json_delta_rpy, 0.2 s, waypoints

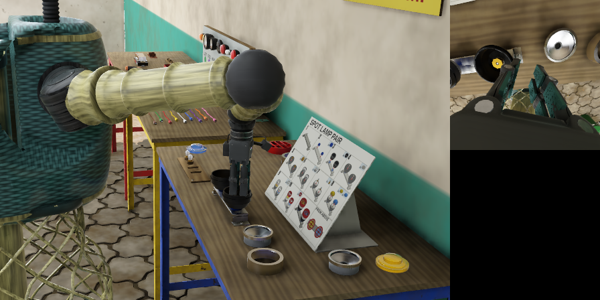R 523 -215 129, 1 1 -100, -53 -85 -1, 29. Base. Camera -110 -1659 751, 36 88 -31, 93 -37 3

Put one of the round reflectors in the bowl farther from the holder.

{"arm": {"position": {"x": 0.8, "y": -2.9, "z": 0.9}}, "base": {"forward": -0.1, "left": 0.0, "turn_left": 0.0}}
